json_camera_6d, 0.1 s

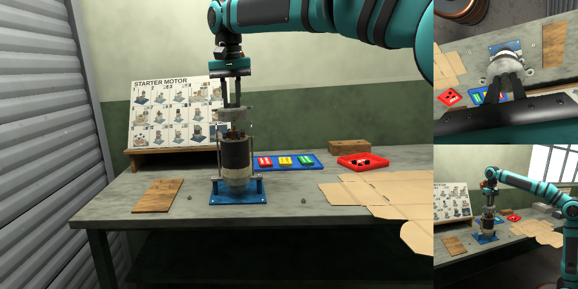R 43 -116 731, 8 96 28, -99 5 9, 23. Camera 385, -8 -96 -28
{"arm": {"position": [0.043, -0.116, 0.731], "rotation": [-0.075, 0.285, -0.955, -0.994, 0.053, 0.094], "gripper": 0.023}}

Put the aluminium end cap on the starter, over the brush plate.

{"arm": {"position": [0.045, -0.097, 0.737], "rotation": [-0.075, 0.284, -0.956, -0.994, 0.052, 0.094], "gripper": 0.000}}
